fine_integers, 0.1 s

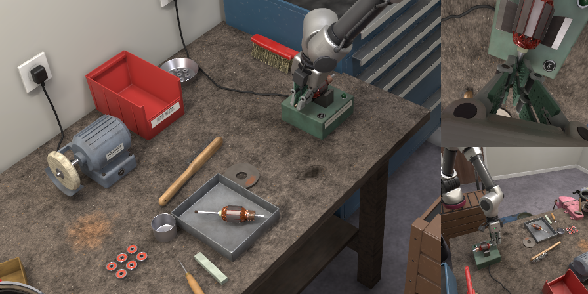R 806 99 912, 27 0 -96, -96 0 -27, 7. Camera -141 1230 2127, 55 -49 -68, -73 -68 -11
80563,9884,91203,-20756,20714,-2824,694

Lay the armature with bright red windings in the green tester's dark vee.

80514,9840,90946,-20761,20714,-2929,2812
